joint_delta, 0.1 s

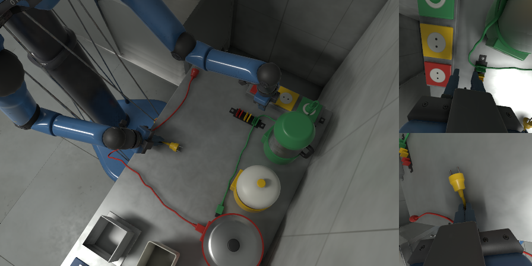R joints -15 -27 122 23 -66 18, 338 -63 22, 35 46 -81, -2 -86 -50, 5. L joints 2 31 75 -4 -102 -6, 632 250 96, 8 7 -99, -6 -100 -8, 31. Torso joints 711. Base. Camera 701 -285 1174, -20 27 -94, 86 51 -4

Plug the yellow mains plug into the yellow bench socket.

R499502502499497502501 L477456588460513385500 B500500500
